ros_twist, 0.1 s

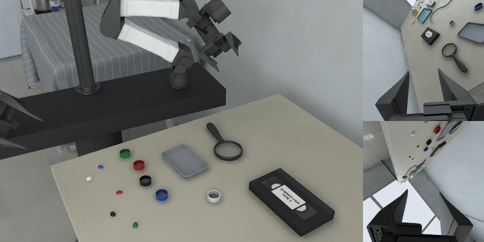R 333 -197 164, 75 63 -19, -37 64 67, 75. L 252 383 210, 86 16 -48, -22 -75 -63, 71. Camera 1247 -135 727, -79 29 -55, 37 93 -4

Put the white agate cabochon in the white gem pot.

right_twist: {linear: {x: 0.000, y: 0.000, z: 0.000}, angular: {x: 0.00, y: 0.00, z: 0.00}}
right_gripper: {position: 0.075}
left_twist: {linear: {x: 0.077, y: -0.125, z: -0.036}, angular: {x: 0.60, y: 0.19, z: -0.93}}
left_gripper: {position: 0.066}
